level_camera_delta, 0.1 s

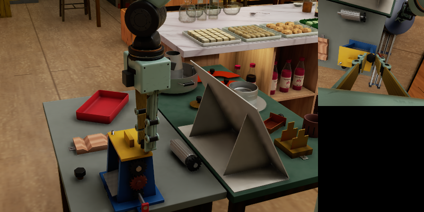R -29 551 942, 0 100 0, 44 0 -90, 34. Base. Camera 756, 0 43 90, 100 -1 0

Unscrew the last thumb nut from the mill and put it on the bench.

R500500500500458500487
